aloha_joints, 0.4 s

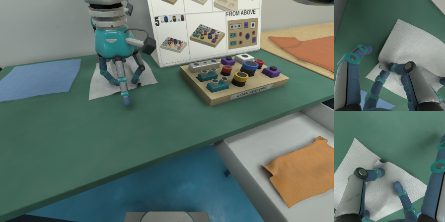R joints 77 -5 -63 55 63 -89 -34, 451 109 793, 3 2 -100, -25 97 1, 25, tips 0 -20 123, 96 0 108, 0 19 123, -96 0 109. L joints 78 30 -73 56 -95 83 -39, 582 164 811, -3 -1 -100, 17 -99 0, 0, tips 0 5 120, 49 0 126, 0 -7 120, -42 0 126. Torso joints 389. Base. Head 0 46. Camera 158 0 981, 70 0 -72, 0 -100 0
[1.370, 0.515, -1.271, 0.976, -1.658, 1.455, -0.682, 0.00, 0.000, 0.005, 0.120, 0.049, 0.000, 0.126, 0.000, -0.007, 0.120, -0.042, 0.000, 0.126, 1.343, -0.084, -1.106, 0.957, 1.097, -1.546, -0.598, 0.20, 0.000, -0.020, 0.123, 0.096, 0.000, 0.108, 0.000, 0.019, 0.123, -0.096, 0.000, 0.109, 0.389, 0.000, 0.000, 0.000, 0.000, 0.801]

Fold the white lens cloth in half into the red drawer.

[1.370, 0.515, -1.271, 0.976, -1.658, 1.455, -0.682, 0.00, 0.000, -0.013, 0.107, 0.041, 0.000, 0.124, 0.000, 0.020, 0.098, -0.035, 0.000, 0.123, 1.364, -0.078, -1.095, 0.954, 1.097, -1.553, -0.604, 0.21, 0.000, -0.019, 0.123, 0.096, 0.000, 0.108, 0.000, 0.019, 0.123, -0.096, 0.000, 0.109, 0.389, 0.000, 0.000, 0.000, -0.002, 0.801]
